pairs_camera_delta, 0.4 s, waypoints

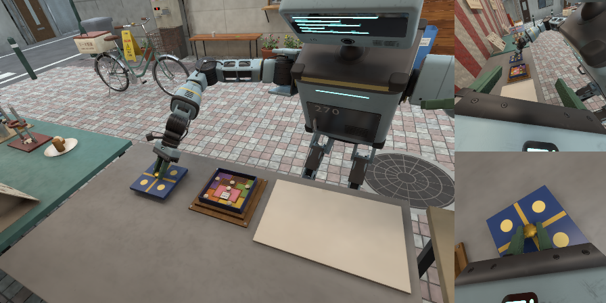R -270 89 936, -37 92 9, -71 -35 61, 25. L 471 -109 557, -82 -3 57, 56 -16 81, 110. Camera 651, -11 -79 -61

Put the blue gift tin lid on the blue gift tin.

R: position x=+8 y=-47 z=-38 rotation rx=-0.1 ry=+0.0 rz=+0.0 grip=-7 | L: position x=+0 y=+0 z=+0
